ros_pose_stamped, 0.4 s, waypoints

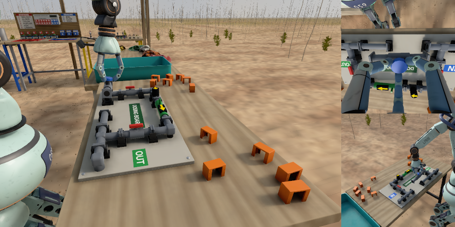R 300 107 989, -14 -4 -99, 71 69 -13, 33, tips 0 -22 146, 23 13 146, -21 14 146. Base. Camera 150 -676 1197, 43 79 -43, 88 -48 -1
pose: {position: {x: 0.3001, y: 0.1072, z: 0.9888}, orientation: {x: -0.391, y: -0.918, z: 0.046, w: 0.055}}
gripper: {position: 0.0333}
thumb: {thumb_x: 0.0000, thumb_y: -0.0220, thumb_z: 0.1460}
index: {index_x: 0.0229, index_y: 0.0134, index_z: 0.1458}
middle: {middle_x: -0.0215, middle_y: 0.0135, middle_z: 0.1460}
base: {forward: 0.0000, left: 0.0000, turn_left: 0.000}

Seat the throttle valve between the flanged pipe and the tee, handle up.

pose: {position: {x: 0.2905, y: 0.1376, z: 0.9603}, orientation: {x: -0.390, y: -0.917, z: 0.047, w: 0.065}}
gripper: {position: 0.0188}
thumb: {thumb_x: 0.0000, thumb_y: -0.0015, thumb_z: 0.1361}
index: {index_x: -0.0022, index_y: -0.0016, index_z: 0.1319}
middle: {middle_x: 0.0040, middle_y: -0.0017, middle_z: 0.1311}
